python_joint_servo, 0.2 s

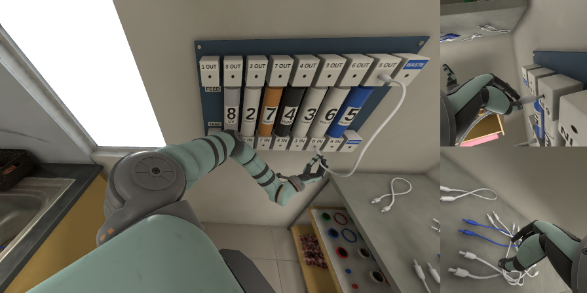R joints 93 35 -119 51 -118 87 -100, 615 -314 1016, -9 -3 -100, 35 -94 0, 27, tips 13 12 105, 13 67 105, 6 37 62. L joints 65 35 -105 80 -31 -100 39, 581 138 1080, 61 26 74, -61 75 24, 0, tips 12 -34 104, 17 -50 106, 3 -40 104. Torso joints 363. Base. Head 52 42. Camera 60 66 1500, 44 59 -68, 79 -62 -2
right.servo_j([1.620, 0.616, -2.069, 0.896, -2.052, 1.518, -1.737])
right.gripper.move(0.027)
right.move_thumb(0.013, 0.012, 0.105)
right.move_index(0.013, 0.067, 0.105)
right.move_middle(0.006, 0.037, 0.062)
left.servo_j([1.129, 0.608, -1.829, 1.390, -0.535, -1.750, 0.681])
left.gripper.move(0.000)
left.move_thumb(0.012, -0.034, 0.104)
left.move_index(0.017, -0.050, 0.106)
left.move_middle(0.003, -0.040, 0.104)
torso.move(0.363)
base.move(0.000, 0.000, 0.000)
head.move(0.907, 0.733)

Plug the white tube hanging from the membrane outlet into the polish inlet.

right.move_thumb(0.013, 0.013, 0.105)
left.servo_j([1.132, 0.610, -1.831, 1.378, -0.539, -1.739, 0.690])
left.move_thumb(0.014, -0.050, 0.098)
left.move_index(0.017, -0.037, 0.101)
left.move_middle(0.004, -0.036, 0.102)
base.move(0.000, 0.000, 0.001)
